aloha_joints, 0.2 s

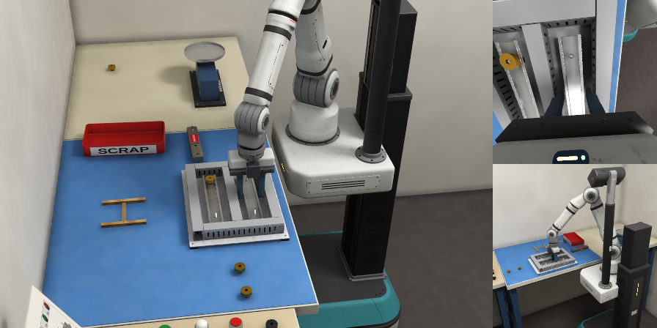R joints -54 17 124 0 39 145, 303 335 885, 0 0 -100, -100 1 0, 41. Torso joints 431. Base. Camera 529 1731 1959, -12 -81 -57, -99 15 0
[-0.945, 0.295, 2.170, -0.007, 0.676, 2.528, 0.37, 0.431, 0.000, 0.000, 0.000]

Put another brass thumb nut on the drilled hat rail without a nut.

[-0.946, 0.241, 2.139, -0.006, 0.761, 2.511, 0.37, 0.431, 0.000, 0.000, 0.000]
